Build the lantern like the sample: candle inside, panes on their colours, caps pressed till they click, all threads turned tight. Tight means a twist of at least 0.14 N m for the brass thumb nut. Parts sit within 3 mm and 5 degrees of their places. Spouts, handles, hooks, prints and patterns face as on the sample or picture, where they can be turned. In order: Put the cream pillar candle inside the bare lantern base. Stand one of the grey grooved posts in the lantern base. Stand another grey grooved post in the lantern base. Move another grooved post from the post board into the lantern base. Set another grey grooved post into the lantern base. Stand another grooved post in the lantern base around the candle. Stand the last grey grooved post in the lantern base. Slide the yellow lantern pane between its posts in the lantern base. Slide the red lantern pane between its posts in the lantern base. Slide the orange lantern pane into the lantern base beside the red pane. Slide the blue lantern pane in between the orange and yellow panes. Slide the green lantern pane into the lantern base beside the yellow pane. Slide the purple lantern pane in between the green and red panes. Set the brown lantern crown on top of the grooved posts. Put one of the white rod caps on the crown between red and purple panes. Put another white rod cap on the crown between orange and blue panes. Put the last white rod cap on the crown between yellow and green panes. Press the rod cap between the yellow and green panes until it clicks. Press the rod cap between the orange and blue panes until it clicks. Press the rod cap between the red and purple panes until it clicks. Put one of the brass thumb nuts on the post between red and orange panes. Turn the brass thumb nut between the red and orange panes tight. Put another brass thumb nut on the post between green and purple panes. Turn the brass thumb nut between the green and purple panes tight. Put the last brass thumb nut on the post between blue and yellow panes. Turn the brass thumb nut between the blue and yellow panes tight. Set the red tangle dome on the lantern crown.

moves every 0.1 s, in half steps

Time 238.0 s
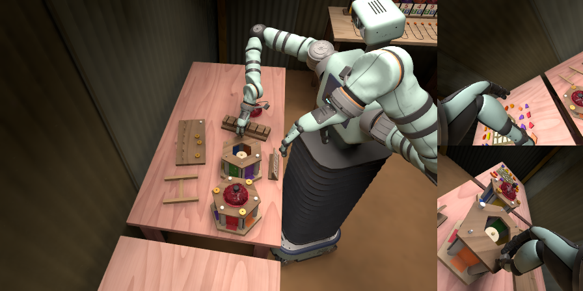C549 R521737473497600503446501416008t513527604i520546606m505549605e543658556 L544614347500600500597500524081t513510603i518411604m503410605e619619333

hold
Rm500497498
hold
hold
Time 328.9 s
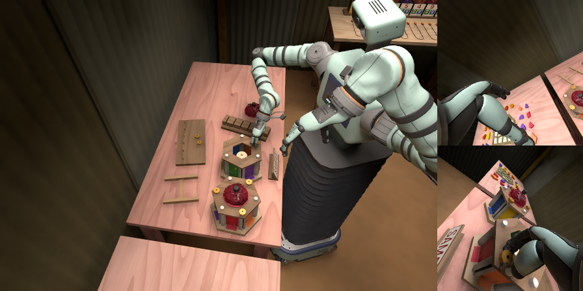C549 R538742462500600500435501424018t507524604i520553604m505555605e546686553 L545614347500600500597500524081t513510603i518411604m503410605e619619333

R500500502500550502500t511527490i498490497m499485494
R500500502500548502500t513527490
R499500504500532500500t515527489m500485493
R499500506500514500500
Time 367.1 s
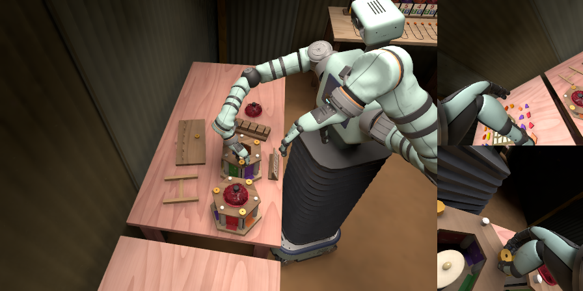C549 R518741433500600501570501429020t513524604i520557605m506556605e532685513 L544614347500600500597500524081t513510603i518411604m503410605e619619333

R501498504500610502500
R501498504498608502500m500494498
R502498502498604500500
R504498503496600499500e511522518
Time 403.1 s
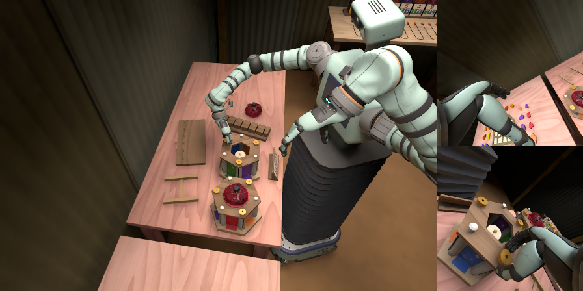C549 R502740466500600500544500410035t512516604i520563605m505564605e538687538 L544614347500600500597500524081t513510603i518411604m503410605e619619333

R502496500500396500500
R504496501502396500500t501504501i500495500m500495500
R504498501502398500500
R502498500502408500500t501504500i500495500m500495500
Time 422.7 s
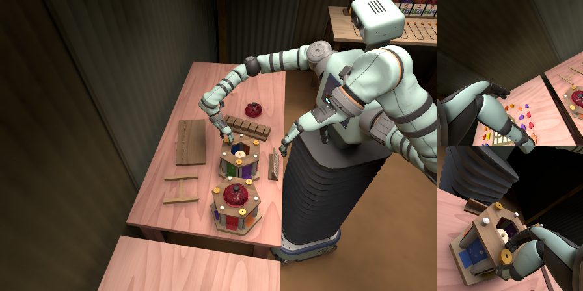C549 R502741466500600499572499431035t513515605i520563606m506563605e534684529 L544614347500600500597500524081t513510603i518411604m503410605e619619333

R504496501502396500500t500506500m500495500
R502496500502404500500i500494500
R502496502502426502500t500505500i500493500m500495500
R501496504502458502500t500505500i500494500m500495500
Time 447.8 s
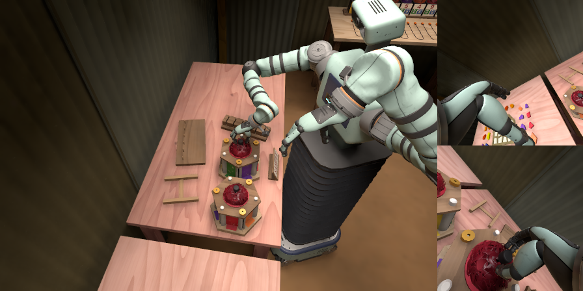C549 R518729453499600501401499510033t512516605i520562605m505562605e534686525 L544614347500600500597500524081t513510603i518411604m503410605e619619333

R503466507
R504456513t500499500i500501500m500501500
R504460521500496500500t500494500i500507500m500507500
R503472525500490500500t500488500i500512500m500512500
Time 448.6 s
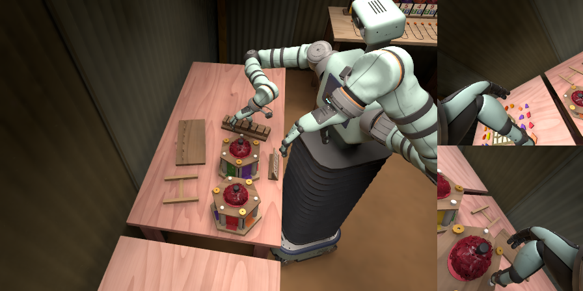C549 R520717465499600500400499491059t512504605i520575605m505575605e537680541 L544614347500600500597500524081t513510603i518411604m503410605e619619333

R508476565500470498500
R507480558500472498500
R506484542500478500500
R505488525500486500500
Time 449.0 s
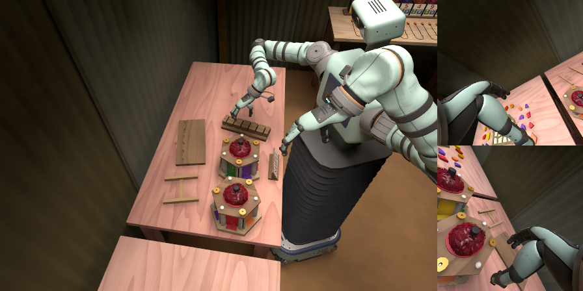C549 R521713477499600500405499470060t512503605i520576605m505576605e547676558 L544614347500600500597500524081t513510603i518411604m503410605e619619333

hold
R502496502
hold
hold
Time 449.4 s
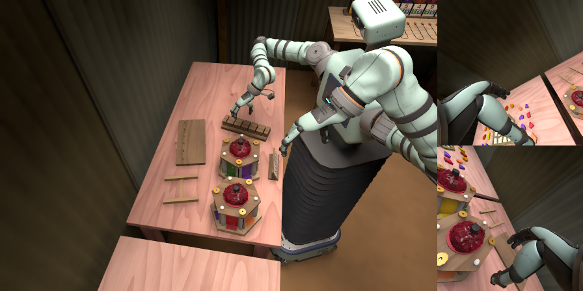C549 R521712478500600500405500468060t512503605i520576605m505576605e548675560 L544614347500600500597500524081t513510603i518411604m503410605e619619333

hold
hold
R504498503
R504500503
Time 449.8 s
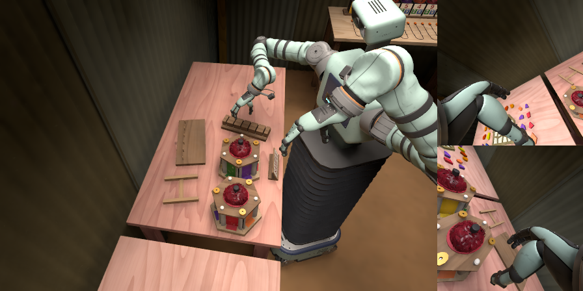C549 R521712478500600500405500468060t512503605i520576605m505576605e548675560 L544614347500600500597500524081t513510603i518411604m503410605e619619333

hold
hold
hold
hold
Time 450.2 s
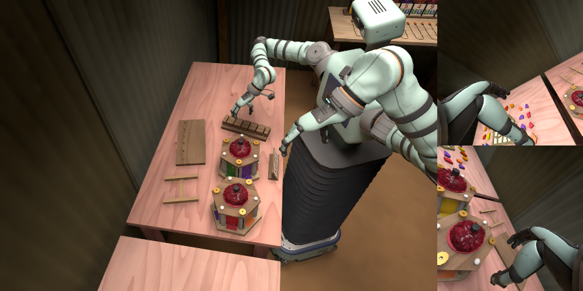C549 R521712478500600500405500468060t512503605i520576605m505576605e548676560 L544614347500600500597500524081t513510603i518411604m503410605e619619333

hold
hold
hold
hold
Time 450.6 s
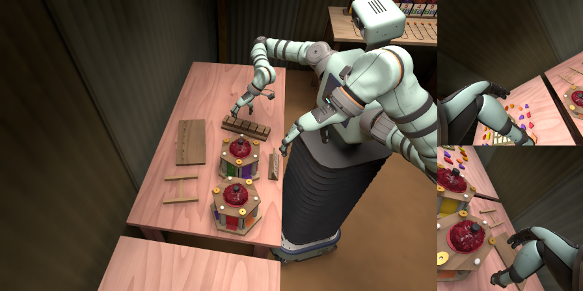C549 R521712478500600500405500468060t512503605i520576605m505576605e548676560 L544614347500600500597500524081t513510603i518411604m503410605e619619333

done
